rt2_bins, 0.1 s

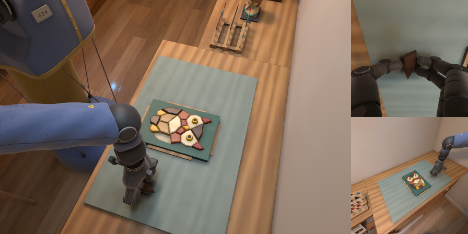R 736 -358 31, 0 0 -100, -9 100 0, 32, tips 0 -28 159, 15 26 160, -15 26 160. Base. Camera 980 -578 893, -26 49 -83, 88 47 0

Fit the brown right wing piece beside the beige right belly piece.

0 128 128 128 128 128 128 217 128 128 128 128 128 128 128 128 128 128 128 128
